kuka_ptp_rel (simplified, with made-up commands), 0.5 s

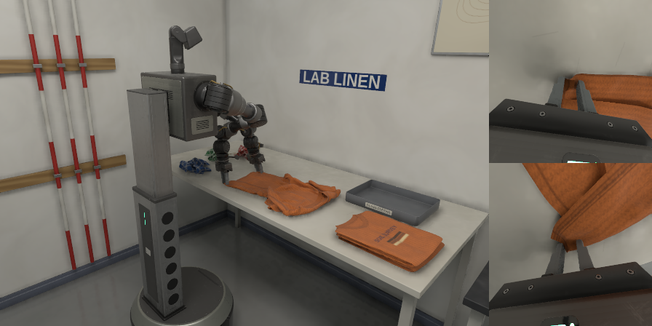R joints 71 -13 -123 92 -68 -21 27, 337 14 15, 5 -8 -99, -18 -98 7, 24. L joints 74 -7 -124 54 -45 -13 -26, 613 10 17, 34 -5 -94, -5 -100 3, 24. Torso joints 855. Base. Camera -824 -1336 736, 66 68 -32, 72 -69 1

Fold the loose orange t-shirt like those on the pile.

R: PTP_REL {A1 -0.02, A2 0.58, A3 -0.17, A4 0.89, A5 -0.07, A6 -0.52, A7 0.35}
R: GRIP(12.8)
L: PTP_REL {A1 -0.27, A2 -0.89, A3 0.02, A4 -1.19, A5 -0.20, A6 0.20, A7 -0.07}
L: GRIP(13.2)
